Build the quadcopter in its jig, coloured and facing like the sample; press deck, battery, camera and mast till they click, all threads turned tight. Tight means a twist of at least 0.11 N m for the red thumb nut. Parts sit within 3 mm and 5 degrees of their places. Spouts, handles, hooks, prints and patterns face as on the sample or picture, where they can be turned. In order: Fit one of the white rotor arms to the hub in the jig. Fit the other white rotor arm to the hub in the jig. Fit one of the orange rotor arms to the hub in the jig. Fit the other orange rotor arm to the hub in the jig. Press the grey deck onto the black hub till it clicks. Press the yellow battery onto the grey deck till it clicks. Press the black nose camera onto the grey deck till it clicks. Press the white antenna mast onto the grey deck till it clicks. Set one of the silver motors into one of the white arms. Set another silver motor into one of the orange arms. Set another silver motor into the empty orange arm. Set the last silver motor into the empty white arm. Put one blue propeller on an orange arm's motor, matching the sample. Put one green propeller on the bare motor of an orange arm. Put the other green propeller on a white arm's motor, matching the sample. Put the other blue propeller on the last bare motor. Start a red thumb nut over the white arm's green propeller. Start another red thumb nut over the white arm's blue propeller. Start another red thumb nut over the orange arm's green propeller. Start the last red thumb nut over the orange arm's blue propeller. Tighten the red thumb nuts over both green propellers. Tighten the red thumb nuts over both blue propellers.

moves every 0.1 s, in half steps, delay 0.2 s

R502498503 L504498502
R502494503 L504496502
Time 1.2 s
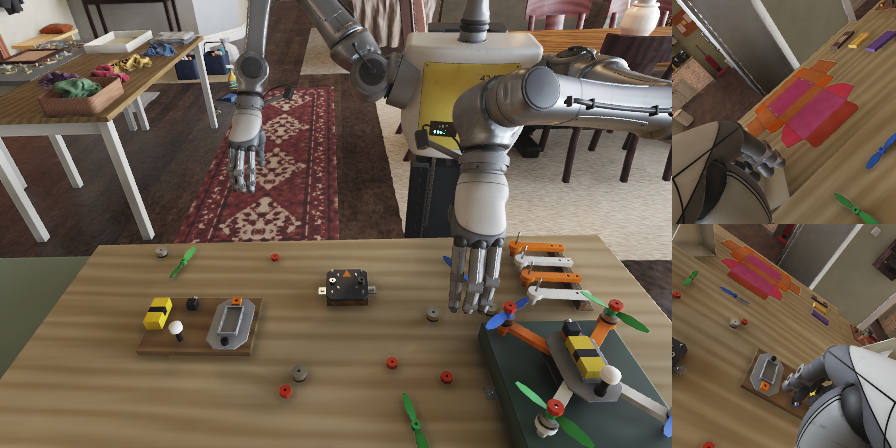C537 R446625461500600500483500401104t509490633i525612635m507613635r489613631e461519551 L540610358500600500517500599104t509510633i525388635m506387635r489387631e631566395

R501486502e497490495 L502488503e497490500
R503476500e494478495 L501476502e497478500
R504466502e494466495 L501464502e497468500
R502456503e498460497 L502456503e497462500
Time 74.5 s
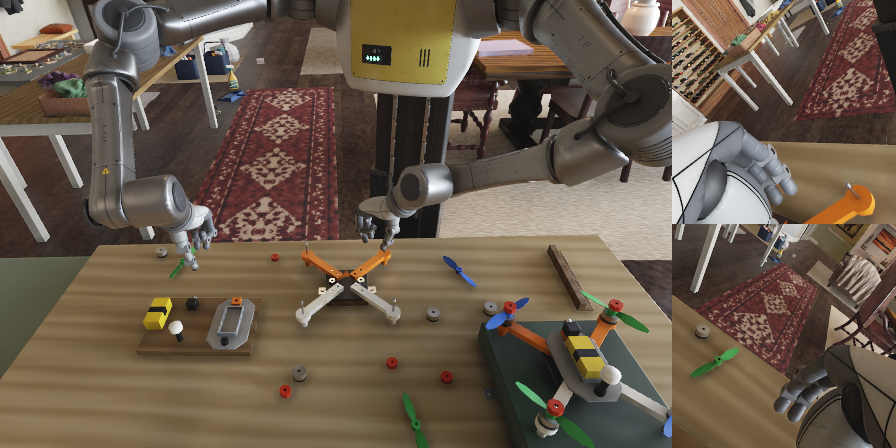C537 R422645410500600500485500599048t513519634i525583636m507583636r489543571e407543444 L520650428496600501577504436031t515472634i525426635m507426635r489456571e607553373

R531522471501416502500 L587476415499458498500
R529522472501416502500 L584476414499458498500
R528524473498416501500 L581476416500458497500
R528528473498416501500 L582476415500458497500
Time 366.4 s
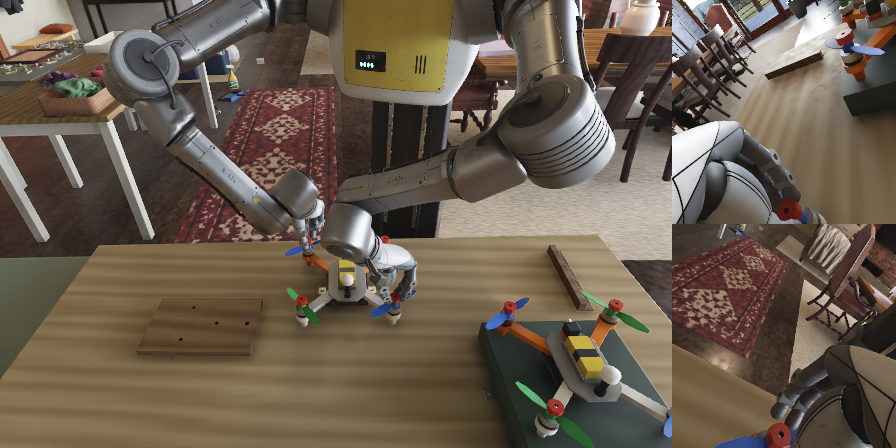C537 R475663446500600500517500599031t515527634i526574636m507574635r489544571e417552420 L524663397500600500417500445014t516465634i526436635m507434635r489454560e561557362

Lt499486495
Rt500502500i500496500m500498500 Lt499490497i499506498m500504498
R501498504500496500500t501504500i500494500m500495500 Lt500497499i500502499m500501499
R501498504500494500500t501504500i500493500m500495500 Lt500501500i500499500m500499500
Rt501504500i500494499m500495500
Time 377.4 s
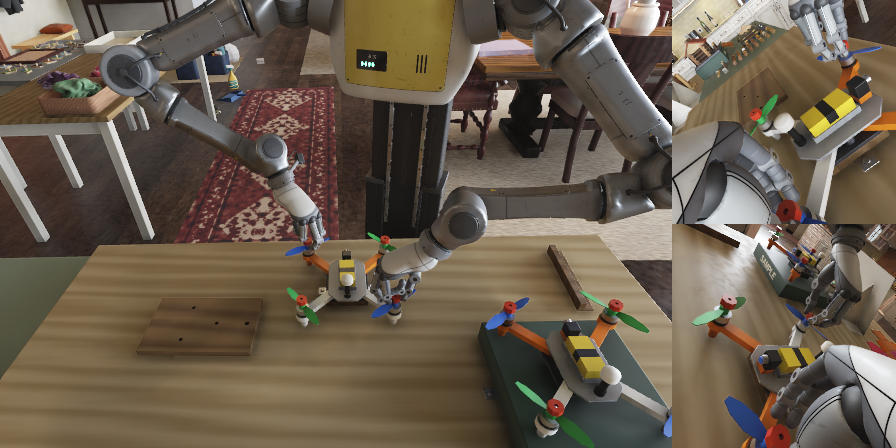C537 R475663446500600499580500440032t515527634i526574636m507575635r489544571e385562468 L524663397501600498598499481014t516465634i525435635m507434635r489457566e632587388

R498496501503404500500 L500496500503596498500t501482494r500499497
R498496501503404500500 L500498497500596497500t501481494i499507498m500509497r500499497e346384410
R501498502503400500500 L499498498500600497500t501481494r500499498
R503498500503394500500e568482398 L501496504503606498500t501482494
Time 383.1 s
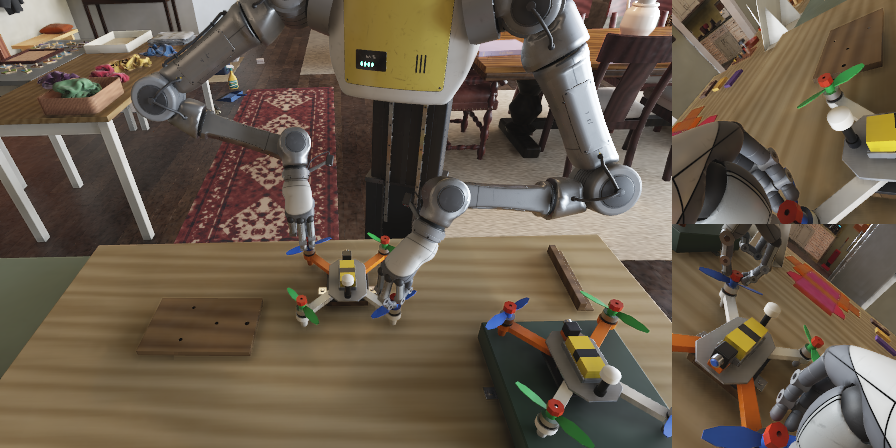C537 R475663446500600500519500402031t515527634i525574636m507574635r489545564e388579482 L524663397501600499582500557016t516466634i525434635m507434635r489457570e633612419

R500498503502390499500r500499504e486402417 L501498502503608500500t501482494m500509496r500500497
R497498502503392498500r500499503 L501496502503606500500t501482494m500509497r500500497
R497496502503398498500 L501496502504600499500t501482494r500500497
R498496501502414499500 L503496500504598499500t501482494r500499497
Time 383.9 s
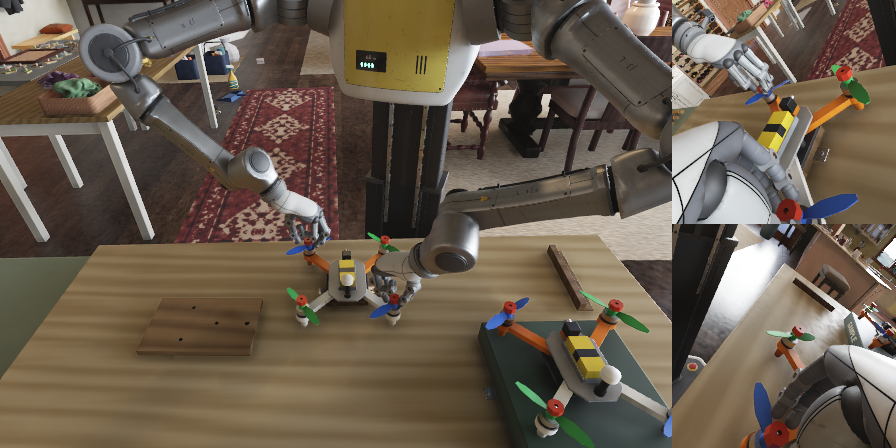C537 R475663446500600500600500496032t515527634i526574635m507574635r489544571e390552450 L524664396500600498565499424013t516464633i525435635m506435635r489456562e604559362

L500496507502612496500t500483494r499498499e388506491
L499498506502612496500t500483494i498508497
L500498503500610497500t500483494e385500503
L500498503500600497500t500483494
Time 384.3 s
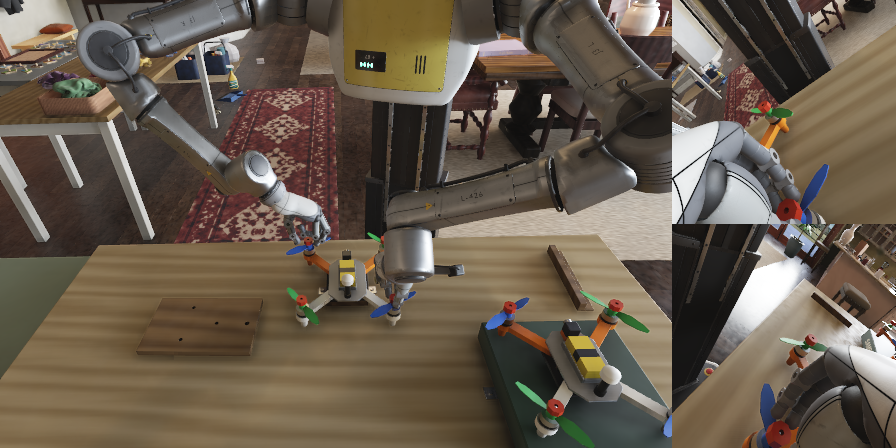C537 R475663446501600500600499501032t515527634i526574635m507574635r489544571e391551450 L524663396499600499490499400013t516464633i526435635m506435635r489454561e583559360

L500498503500580497500t500483494
L502498503499552498500t500483494
L502498503499524498500t500483494
Lt500483494
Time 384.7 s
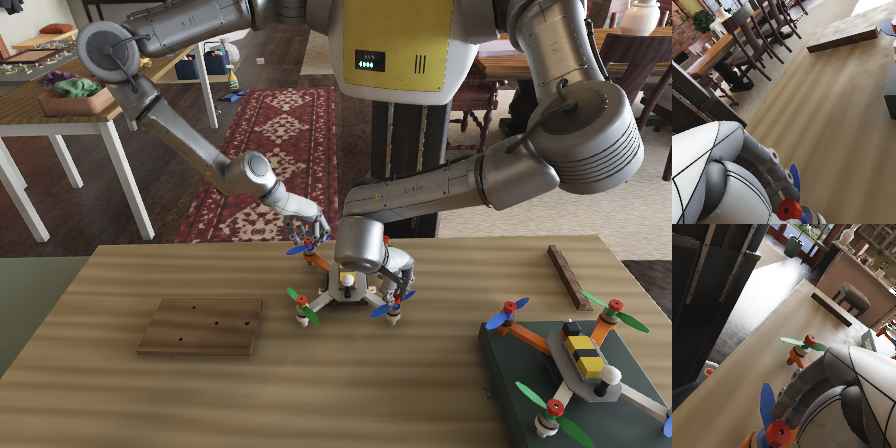C537 R475663446501600500600499501032t515527634i526574635m507574635r489544571e391551450 L524663396500600501431500427013t516464633i525435635m506435635r488453560e567558361

Lt499489497i499505499m500506498
Lt499487496i499506498m500507497
Lt499485495i499507497m500508496
Lt499485495
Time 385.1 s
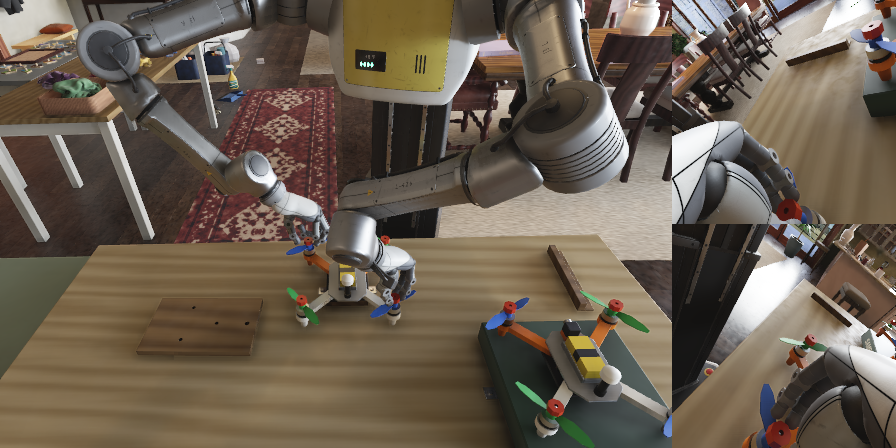C537 R475663446501600500600499501032t515527634i526574635m507574635r489544571e391551450 L524663396501600500427501431014t516464633i525435635m506435635r488453560e566559361

L504500502t499484494i499508497
Lt499483494m500509496
Lt499483494
Lt499483494
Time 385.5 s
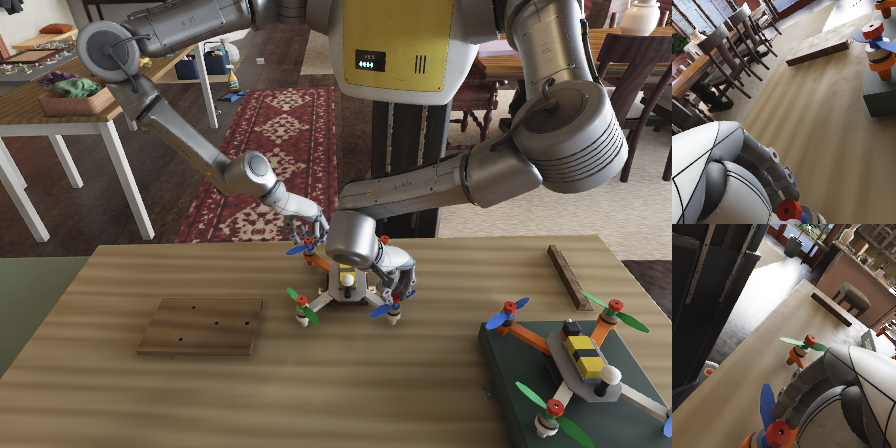C537 R475663446501600500600499501032t515527634i526574635m507574635r489544571e391551450 L524663396501600500427501431013t516465633i525435634m507435635r488453560e566559361

Lt499483494
Rt500501500i500498500m500498500 Lt499487496i499506498m500507497
R506498501500502500500t501504500i500495500m500495500 Lt500496499i500502499m500502499
R507498503i500495500m500495500 Lt500501500i500499500m500499500
R507498503498502501500t501504500i500495500m500495500
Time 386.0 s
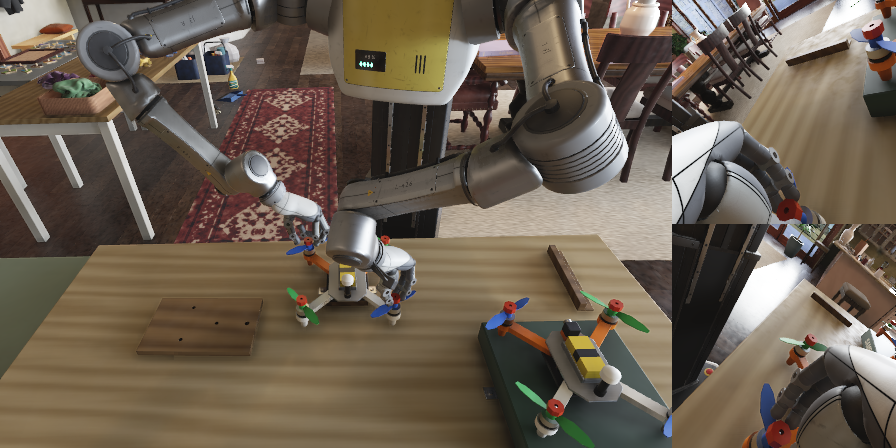C537 R475663446501600500600499500028t515528634i526572636m507572635r489544571e391552450 L524663396501600500427501431014t516465633i526435634m507434635r488453560e566559361

Rt501504500i500495500m500495500 Li500499500
R503498500500502500500i500496500 Lt500501500i500499500m500499500
Rt500503500 L503498500498496501500t500503500i500497500m500497500
Ri499498499m500498499 L503498500498484501500t499506500i500495500m500492500r500501503e508496497
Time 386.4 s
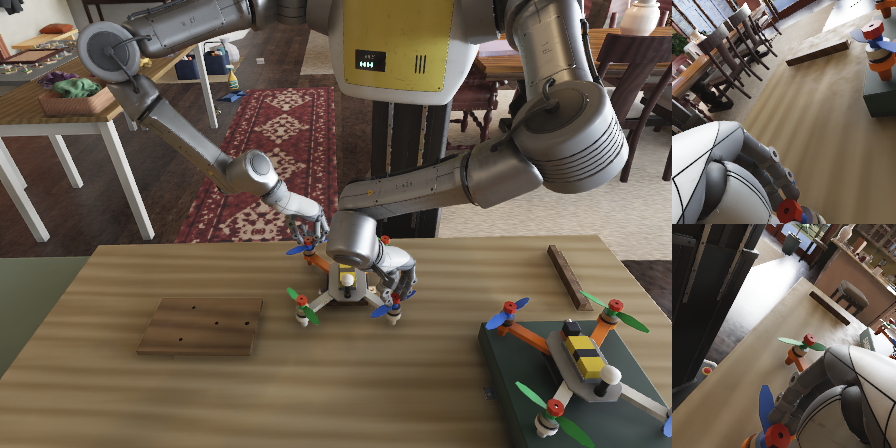C537 R475663446501600500600499499018t516533634i526566636m507566636r489544571e391552450 L524663396501600500427501431017t516466633i526433634m507433635r488453560e566559361

R501500502501508502500t501510497i499494498m500495498r500500498 L503498500500470500500i500494501r501503506
R502500499501548502500t502518494i498491497m500491496r500500497 L503498500500452500500t499503501m500496500r501503507
R502500499498582501500t502519493i499490497m499491496r500500497e468540586 L504498502501436502500r500502507
R498498501497564502500t502520493i498489496m499491496r500500497 L504498502501424502500
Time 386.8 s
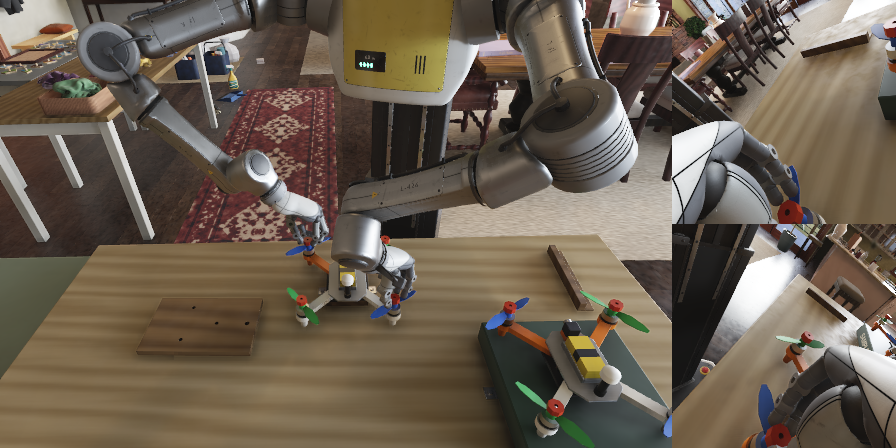C537 R475663446500600501599500484014t516534634i526565635m507565635r489544570e389554454 L524663396501600499444500417030t515472634i526427635m507425635r489456566e571558360

Rt501519493r500500497 L504498502498422501500r500500503e574502497
R502500499500506500500t501519494r500500497 L504500499500432500500
R500500497500502500500t501518494i497489497r500501497 L503500498501448502500
Rt501518494i498490497m500492497r500501497 L500500500501472502500r500500501
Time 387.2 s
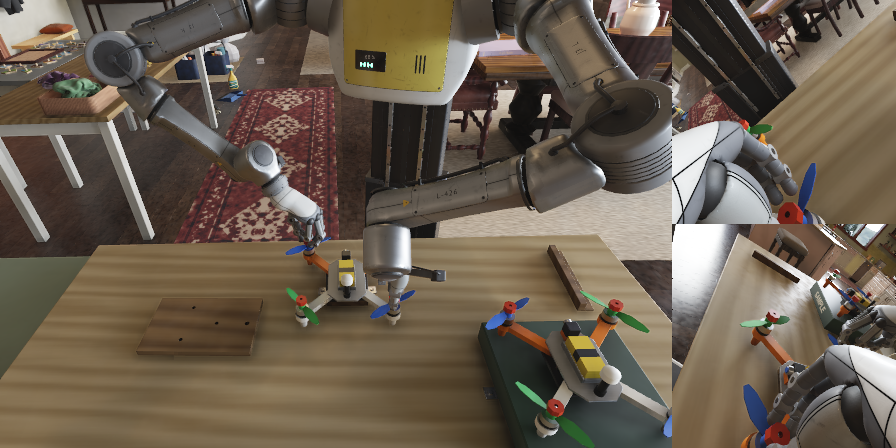C537 R475663446500600500591500458014t516535634i526565635m506564635r489544566e386558462 L524663396501600499495499400030t515472634i526427635m507426635r489457571e586559360

Rt501517494i498491497m500493497r500501497
Rt501516495i498492497m500494498r500501497 L502498503
Rt501514496i498493498m500495498 Lt500501500
Rt501516495i498491497m499494497r500501499 Lt500497500i500502500m500501500
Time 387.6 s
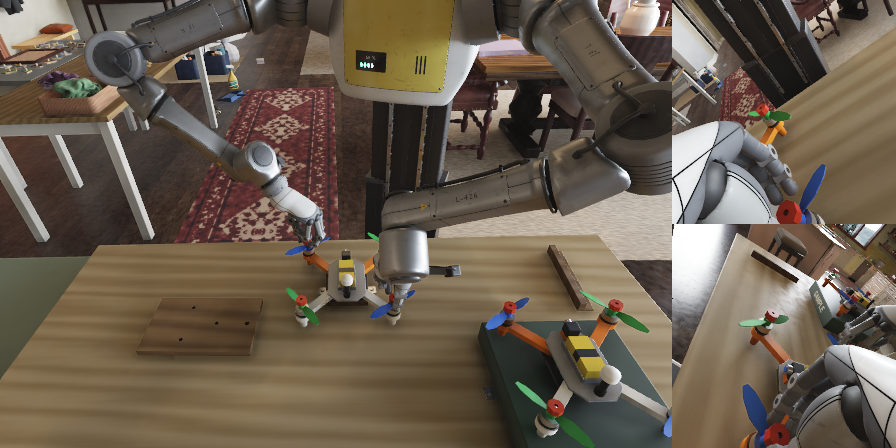C537 R475663446500600500591500458014t516534634i526565635m507564635r489545562e386558462 L524663396501600500508500400030t515472634i526427635m507426635r489457571e589559360

Rt502527490i497486495m499488495 L502500499t501494500i500505500m500505500
R501500502500506500500t503530488i497484494m499487494 L500500500498502501500
R502498499500530500500t503532487i496483494m499486494 L500498500t501495500i500505500m500505500
R500498497498552501500t503531487r500501499 L501498502500502500500t501496500i500504500m500505500
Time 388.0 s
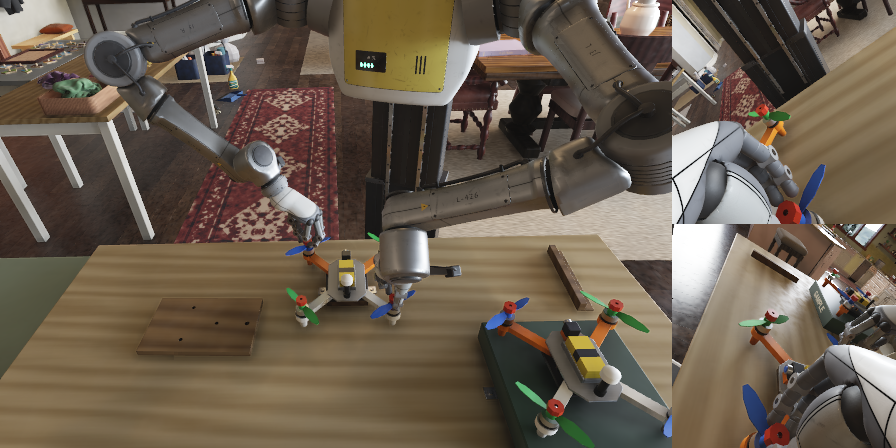C537 R475663446500600500590500457013t516535634i527564635m507564635r489546561e386558463 L524663396500600500507500400022t516468634i526431635m507429635r489457571e589559360

R500500497498540501500t503530488i496485494m499487494 Lt500497499i499501500m500501500
Rt503527489i496486494m500492496 Lt501485495i498507498m499506497r500500498
Rt502524491i496487495m500493496 L502500499500502500500t503474490i498512496m499511495r500500497
Rt502522492i497489496m500493497 L502500499500510500500t502477491i498511496r500500497e487498499
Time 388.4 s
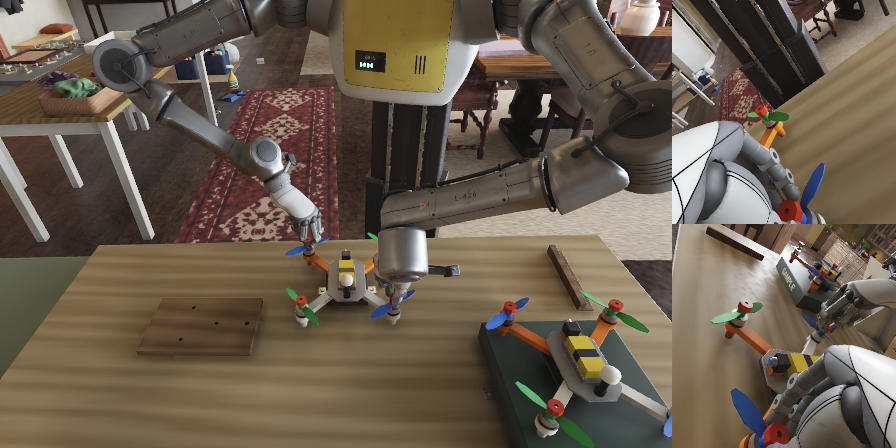C537 R475663445500600501577501436012t516535634i527564635m506562635r489547560e385563470 L524663396501600500506500400016t516465634i525433635m507432635r489457571e589559360

Rt502521493i497490497m500494498 L503500500500548503500t501484494i499509497m500508497r500500497e452496497
Rt502520493 L502498503500582503500t501485495m500507497r500500497
Rt502520494 L502498503500562500500t501484495r500500497
R503500500t501519494i497491497m500494498 Lt501481494i498510497m500508497r500500497
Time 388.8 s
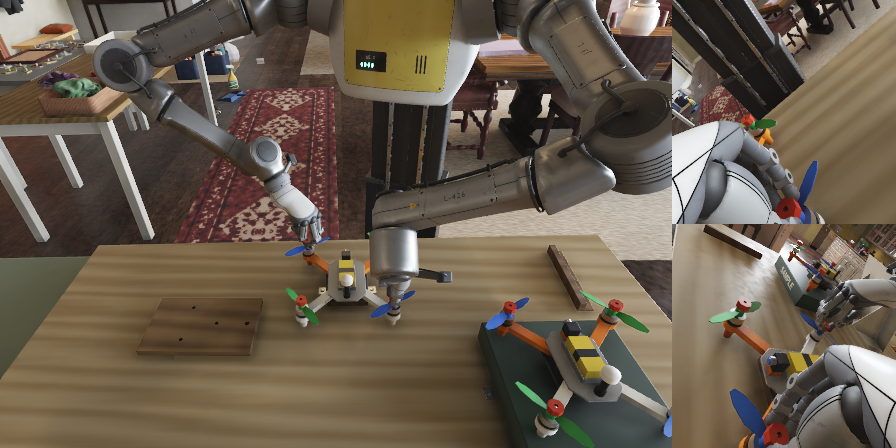C537 R475663445500600500577501436013t516534634i527564636m507563635r489547560e385563470 L524663396499600500473499404013t516463633i526434635m506433634r489457567e581559360

Rt501518494 Lt501479492i498511496m500509496r500499497
Rt501517495m500495498 L504498502500502500500t501479492r500499497
Rt501517495i497492497 Lt501480492r500499497
Rt501516495 Lt501477491i498512496m500510496r500499498
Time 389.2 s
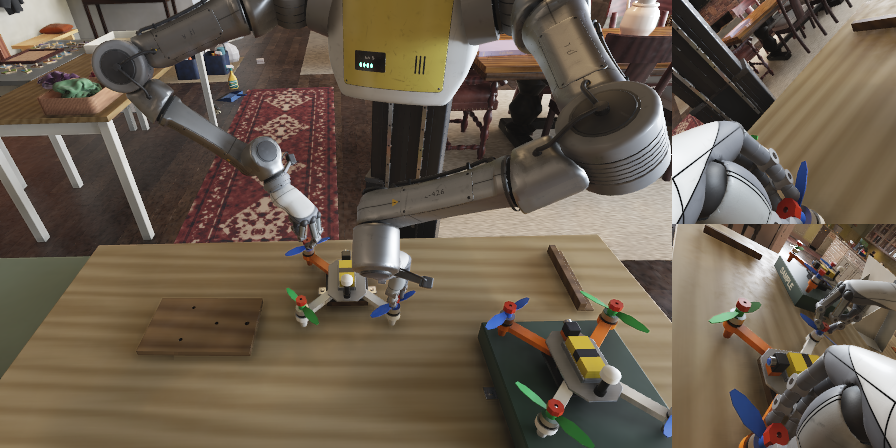C537 R475663445500600500577501436013t516534634i527564636m507563635r489547560e385563470 L524663396499600500464500407013t516463634i525434635m506434634r489456563e578559360

R502500499500496500500t502517495m500496498 Lt502470487i498516494m500514494
R502500499500492500500t502517495 L504498502500506500500t502469487r500498499
R502500499500490500500t502518494m500495498 L501498502500530500500t502469486i498517493
R502500499498490501500t502519494i497491497 L499498498500552500500t502469486
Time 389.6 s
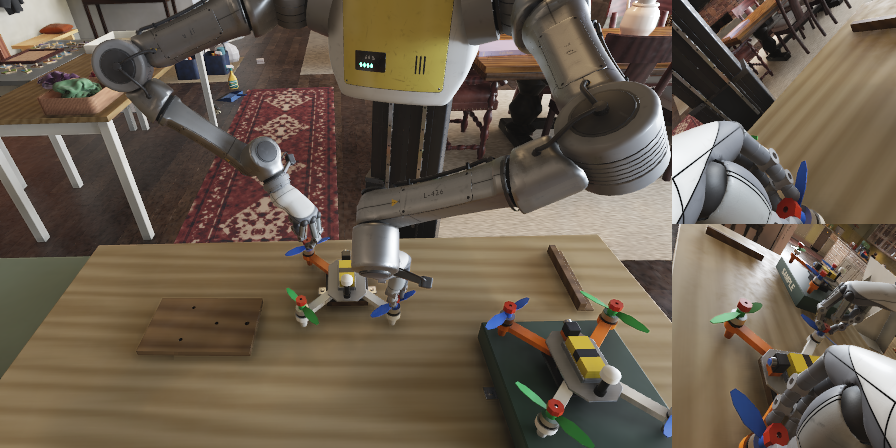C537 R475663445500600500578500438013t516534634i527564635m507563635r489547560e385562470 L524663396499600500464500407012t516463633i526434635m506434634r489455561e578559360

Rt502519494i497490497 L499498498500540500500t502469486e456494504
R502500499500498500500t502520493i497490496m500494497 Lt502469486i496515494
R504500499t502520493i497489496 L503500505500506500500t501471487m500515493
Rt502519494 Lt501471487
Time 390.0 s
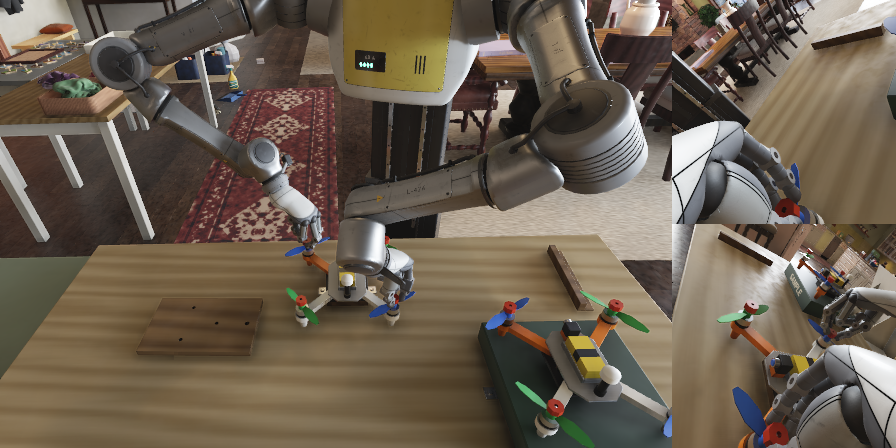C537 R474663445500600500582500442013t516534634i527564636m507563635r489547560e385561468 L523663395499600500442500419011t517462633i527436634m506433635r489453560e571558360

Rt501515496i497492498m500496499 L502498503500502500500t501471487
Rt501505499i499498500m500499500 L502498503500498500500t501470486
Rt500500499i500501500m500501500 L502498503498492501500t501470487
R503500500t500500499 L502500503498490501500t501470487
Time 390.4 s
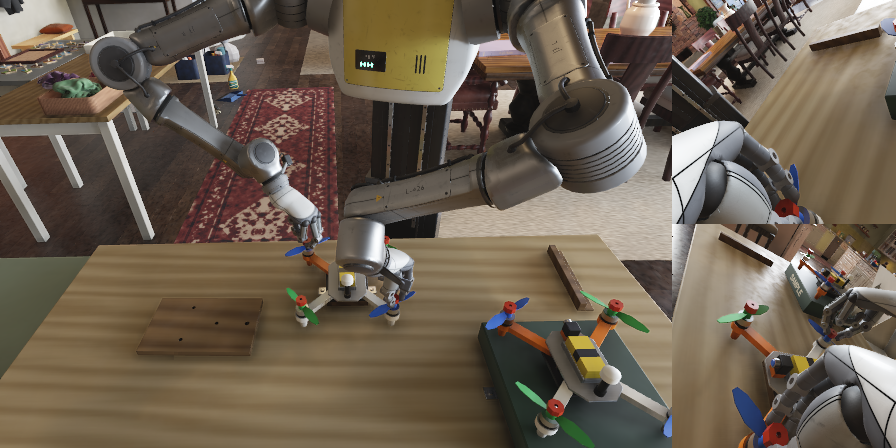C537 R474663445500600500582500442014t516533634i527564636m507563635r489547560e385561468 L524663395500600500442500418012t517462633i525435635m505433635r489453560e571558360

Rt500500499i500501500m500501500 L503500505500490500500t500470487
Ri500501500m500502500 Lt500470487
Rt500498500i500503500m500504500 L502498503t500471487
Rt499494500i500509499m500509500r500499503 Lt500471487
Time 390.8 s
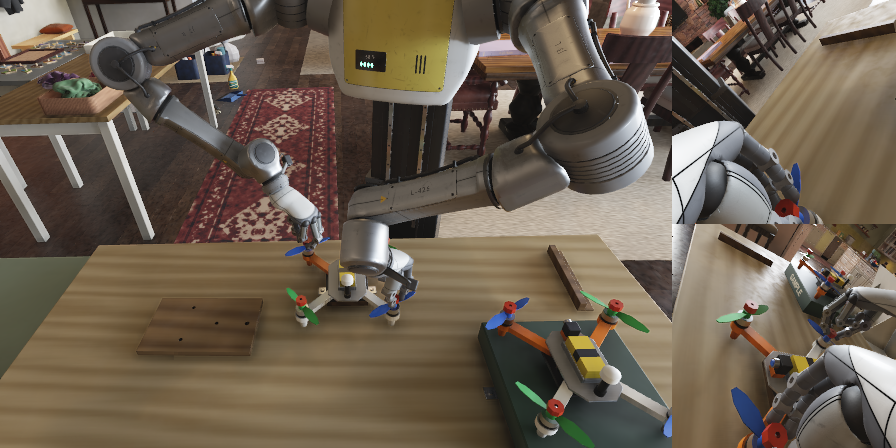C537 R475663445500600500582500442017t515532634i527566636m507564635r489547560e385561468 L524663396500600500448500414012t517462633i525435635m505433635r489453560e573558360

Rt499492500i499509499m500509500r500497506 Lt500471487
Rt499496501r500497507 Lt499471487
Rt500500501i499502500r500498507 Lt499471487
R502498503500508500500t500502500r500500505e502502499 Lt499485495i499508498m501508497
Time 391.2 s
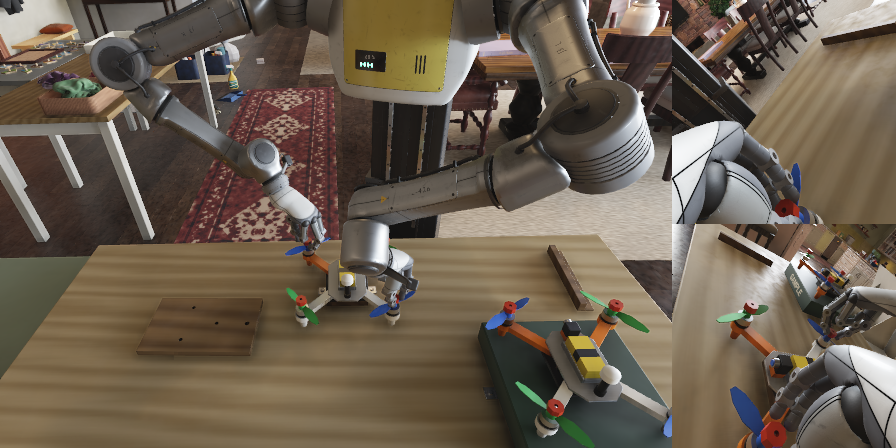C537 R475663445500600500582500442033t514525634i527575635m507573635r489544566e385561468 L524663396500600500448500415012t517462633i525435635m505433635r489453560e573558360

R502498503500526500500 Lt500499500i500501500m500501500
R503498505500548500500r500500502 Lt500501500i500499500m500499500
R504498509498568501500e505558553
R504498509498582501500e516576557 Lt500500499i499499500m500499500
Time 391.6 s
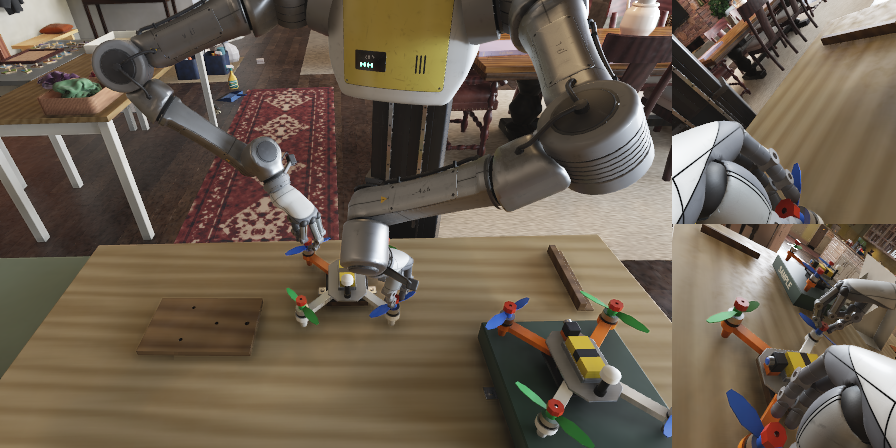C537 R475663445500600501569500428032t515527634i526575635m507574635r489544571e385565473 L524663396500600500448500415015t516464634i526434635m505433635r489453560e573558360

R505498504498592501500e527592556 Li500499500m500499500
R504498502498586501500 Lt499504500i500495500m500495500
R502498503498570501500e537578532 Lt498509500i500492500m501491500r500502505
R502498503497546502500 Lt498510500i500493500m501494500r500503507
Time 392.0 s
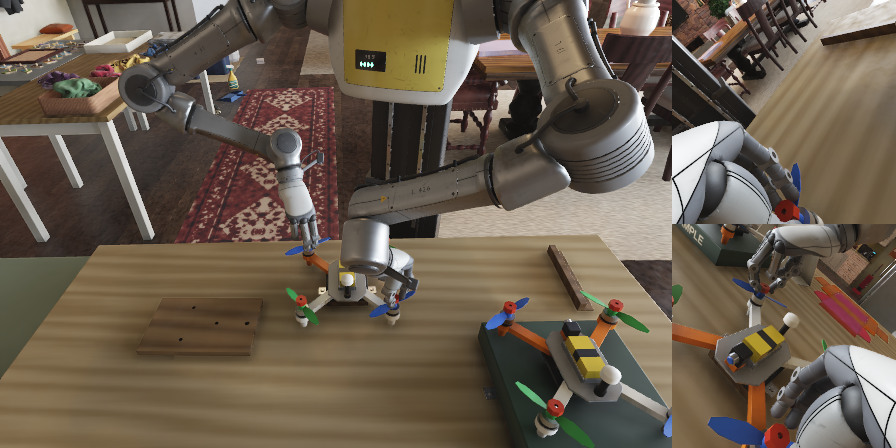C537 R475663446501600501513501401032t515527634i526575635m507574635r489543571e390582484 L524663396500600500448500415019t516466633i525432635m505430635r489453560e573558360

R503500500498522501500 Lt499507500i500497500m501498500r500503507
Lt500501500m501501500r500501506
hold
hold
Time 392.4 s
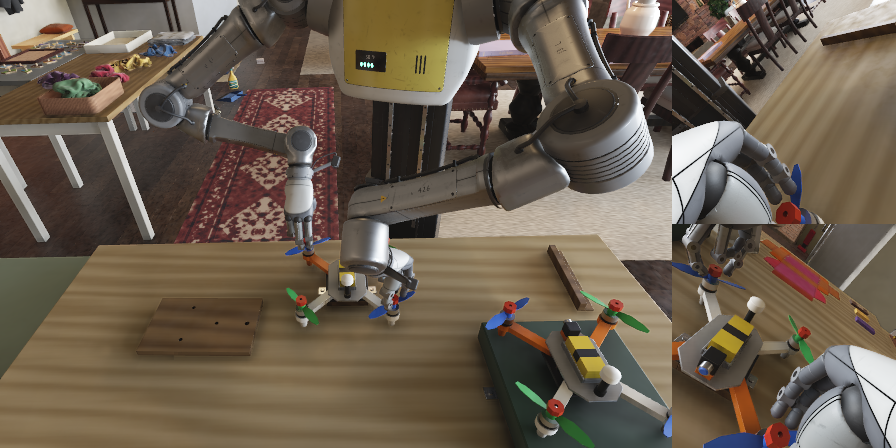C537 R475663446501600500492500400032t515527634i526575635m507574635r489543571e394589487 L524663396500600500448500415034t514475634i525426635m506425635r489457569e573558360

Lr500500501
hold
R503498500
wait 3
R504498502t500503500i499498500m500497500 L498498501500460500500
R504500502498502501500t501506500i499494500m500494500 L497498502500426500500
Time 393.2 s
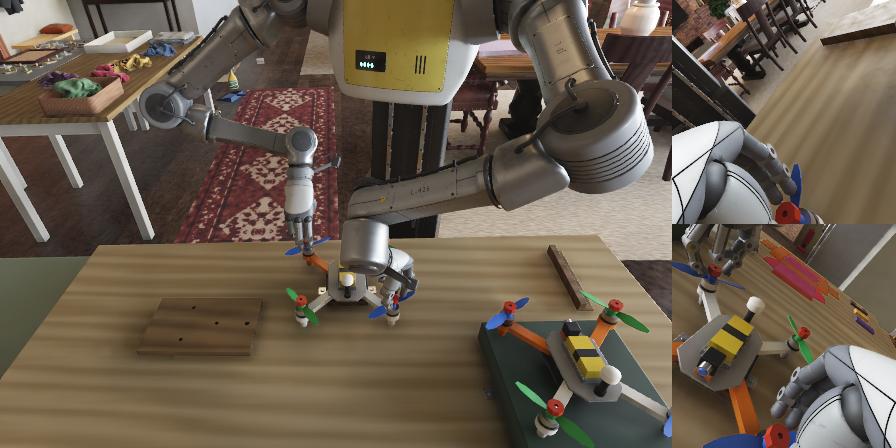C537 R475663446500600500492500400032t515527634i526575635m507574635r489543571e394590487 L524663396500600500448500415032t515474634i525426635m507425635r489457571e573558360

Rt501504500i500491500m500496500 L503500500501444502500e548502498
Rt501504500i500496500m500496500 L504500499501478502500
Rt500503500i500496500m500496500 L501498502
hold
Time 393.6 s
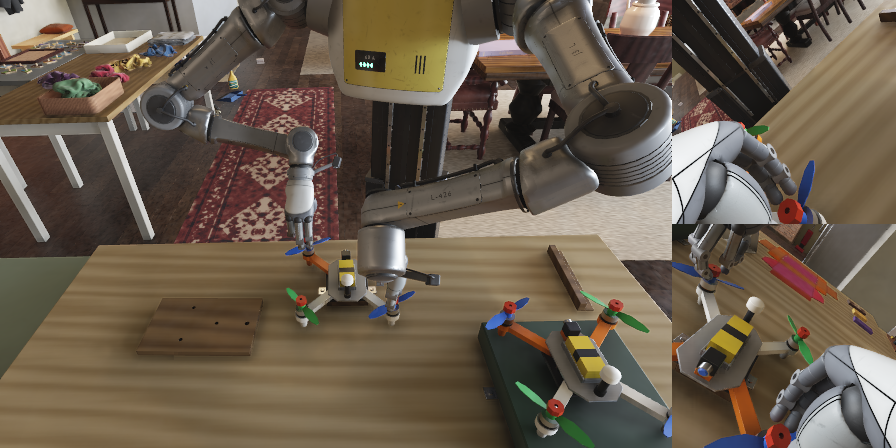C537 R475663446500600500491500400021t515531634i526568635m507569635r489543571e394590487 L523663396500600500481500402032t515474634i525426635m507425635r489457571e581559360

Rt500501500i500499500m499500500
R501498502t501509497i499497499m499496498r500500499
R500498500t501515495i499495498m499493497r500500497
R499498498t501513496
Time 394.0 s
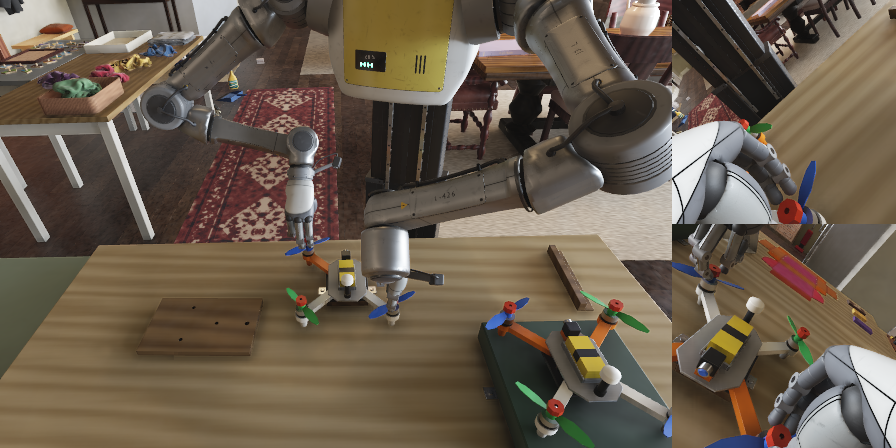C537 R475663446500600500491500400018t516533634i525566635m507568635r489543571e394590487 L523663396500600500482500402032t515474634i525426635m507425635r489457571e582559360

R498498497t501515495i499493497m500491496r500500497
R498498497t501518494i499491497m500490496r500500497
Rt501522492i499490497m500489495r500500497
Rt502525490i498489496m499487494r500500497
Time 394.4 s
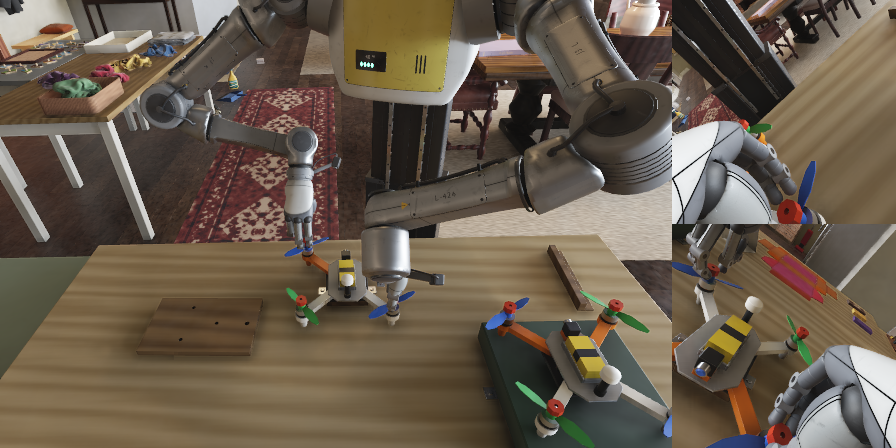C537 R474663445500600500491500400014t516536633i525565634m506567634r489544568e394590487 L523663396500600500482500402032t515474634i525426635m507425635r489457571e582559360

Rt502528488i497488495m499486493r500501497
Rt502528488r500501497
Rt501522492i498489496m500488495r500500498 Lm500501500
Rt500507498i500496499m500496499r500499501 L501498502500502500500t500497500i500504500m500505500
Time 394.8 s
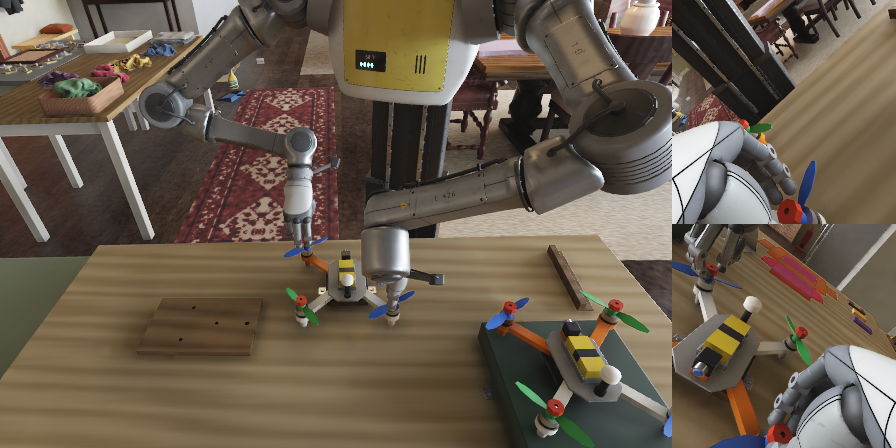C537 R474663445500600500491500400012t516537633i525564634m506566634r489544564e394589487 L523663396500600500482500402032t515474634i525426635m507425635r489457571e582559360

Rt500499500i501500500m500501500r500499502 L501498502500504500500t501493500i500507500
Ri500501500 L501498502500504500500t501491501m500505500
Ri500501500m500501500 Lt500498500m500505500
Rt500500499i500501500m500501500 Lt500498500i500503500m500505500
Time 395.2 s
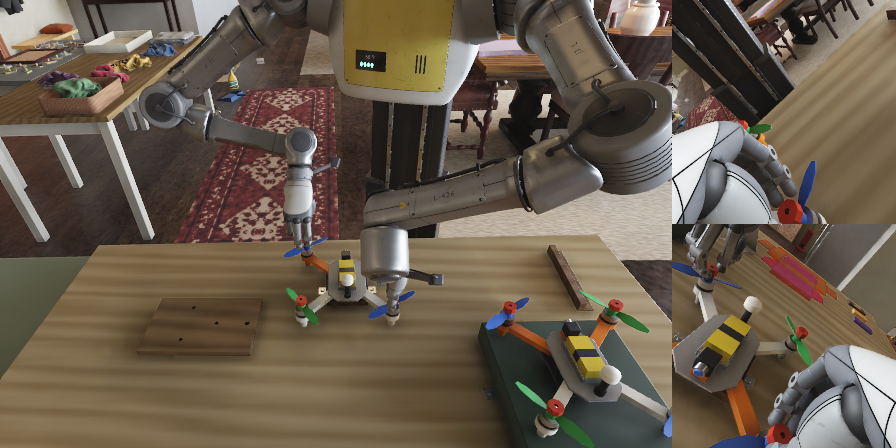C537 R474663445500600500491500400016t516535634i526565635m506567635r489543564e394589487 L523663396500600500480500402023t515469634i525431635m507430635r489457571e581559360

Rt500498500i500503500m500503500 Lt500498500i500501500m500501500
Rt499494500i500507500m500506500r500500502 Lt501491498i500503499m500502498r500500498
Rt499494501i500507501m501506500r500500504 L503500500t501488497i499504499m500503498r500500497
Rt499495501r500500505 L504500502t501490497m500504498r500500497
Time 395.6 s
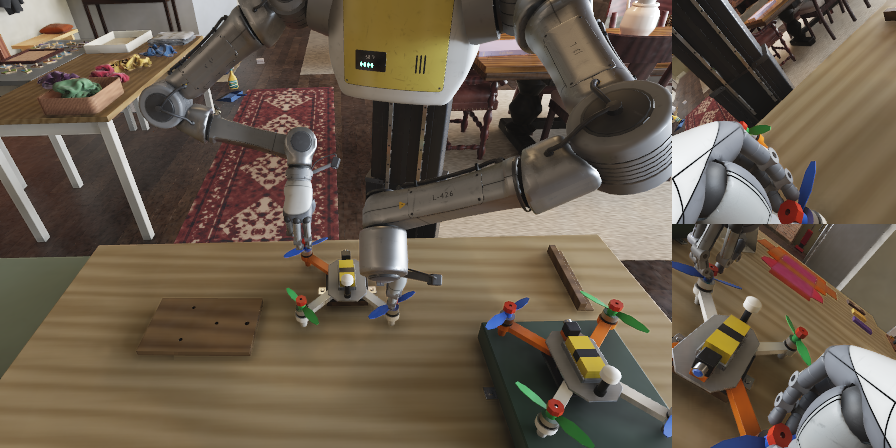C537 R474663445500600500491500400020t516533633i526568635m506570635r489543565e394589487 L523663396500600500479500402018t516467634i525433635m507433635r489457571e581559360

Rm501501500r500500504 L505498504t500489497i499506498m500505498r500500497
Ri500501500r500500503 L506498505t500489497i499507498r500500497
Rt500499500 Lt501487496i499508497m499507497r500500497
L503498505t501487496m499507498r500499497
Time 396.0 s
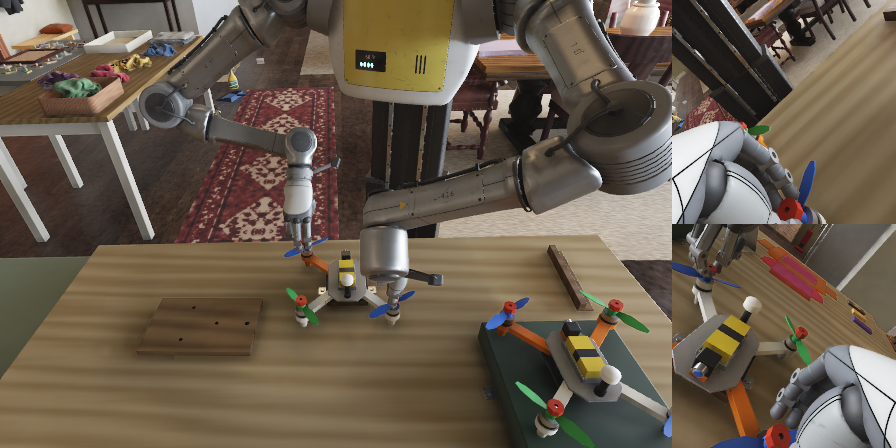C537 R474663445500600500491500400031t515527634i526574636m507575635r489543570e394589487 L523663396500600500479500402015t516464634i525433635m507434634r489456567e581559360

Lt501487496i499508498r500499497
Lt500487496m500505498r500499497
Lt500486496
Lt500490497i499506498m500504498
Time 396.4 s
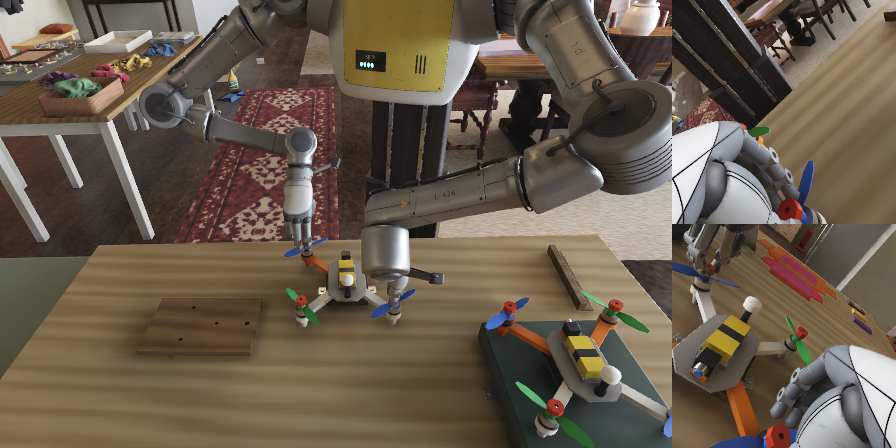C537 R474663445500600500491500400032t515527634i526574635m507575635r489543571e394589487 L524663397500600500479500402014t516464634i525434635m506435635r489455563e582559360

Lt500496499i500502499m500501499r500500501
Lt500501500i500499500m499500500
Lm500499500
Lt500501500i500499500
Li500499500m500499500
Lt500503500i500497500m500497500
Lt499507500i500494500m500493500r500501503
Lr500501505
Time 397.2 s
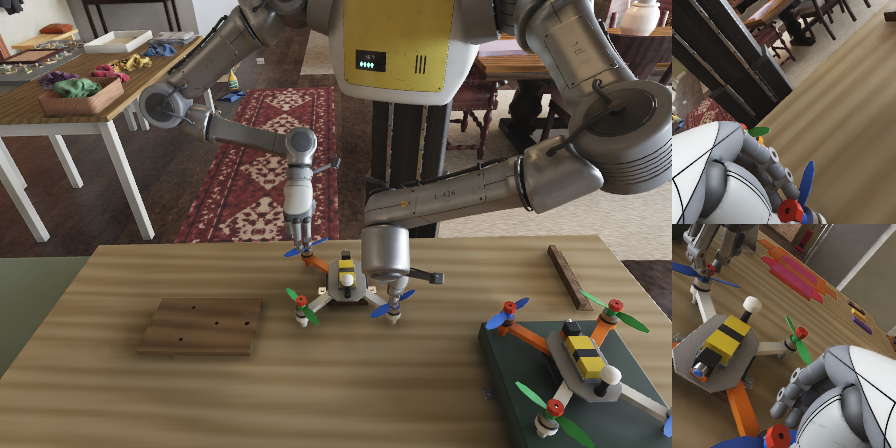C537 R474663445500600500491500400032t515527634i526574635m507575635r489543571e394589487 L524663397500600500479500402018t516466634i526432635m506433635r489455563e582559360

Lr500501506
Lm501498501r500500505
L503500500i500499500
Lr500500502
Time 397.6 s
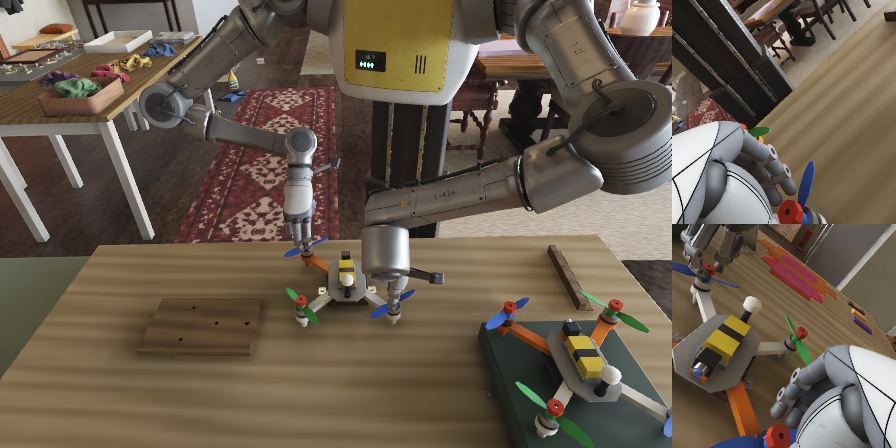C537 R474663445500600500491500400032t515527634i526574635m507575635r489543571e394589487 L524663397500600500479500402031t515473634i526426635m506426635r489456568e582559360

hold
hold
hold
R501478502t499497500i500504500m500504501 L501474502t499504500i500496500m500496500
R501456502t499494500i500507500m500507501e491484491 L506448501t499506500i500494500m500494500
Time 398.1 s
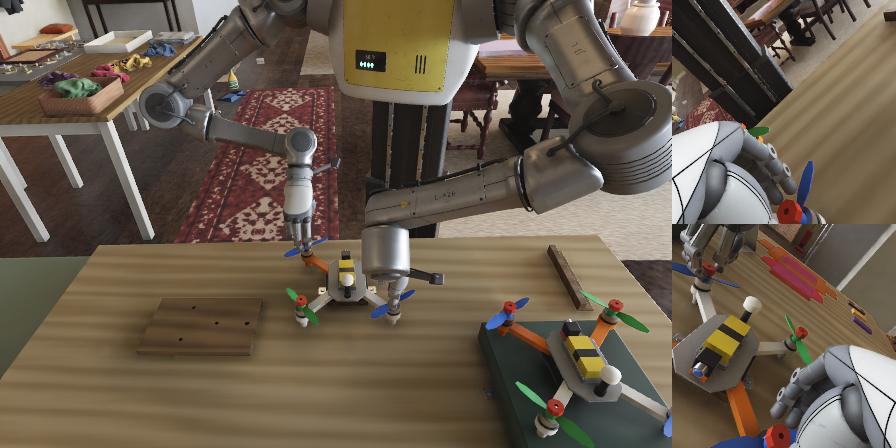C537 R474663445500600500491500400032t515527634i526574635m507575635r489543571e394589487 L524663397500600500479500402032t515473634i526425635m507425636r489456571e582559360

R501446502m500506500e490482490 L520424493m500494500
R503450500e491484491 L537408486i500497500
R503470500 L552402483
R504490502 L563404478t500501500
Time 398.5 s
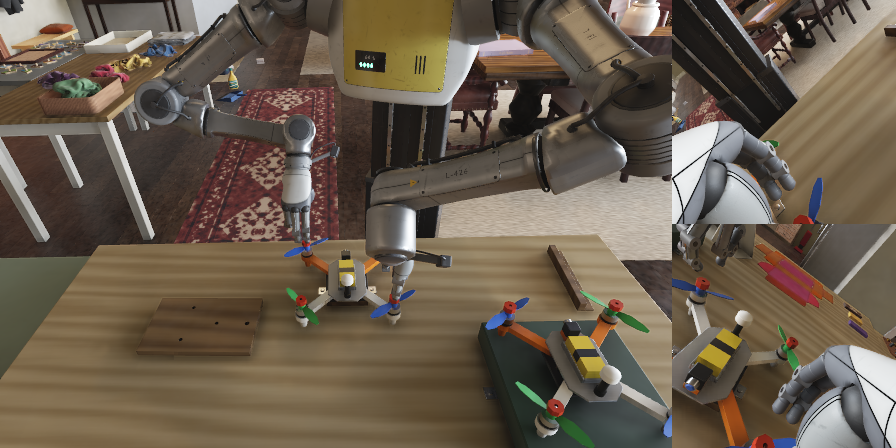C537 R474653445500600499491500400044t514521634i526581635m507581635r489543571e392586486 L527648395499600500479500402044t514479634i526419635m507419636r489456571e588547358

L567408477e573426507
Re499498496 L563418478e565430513
R501498502 L549456483
L532496490
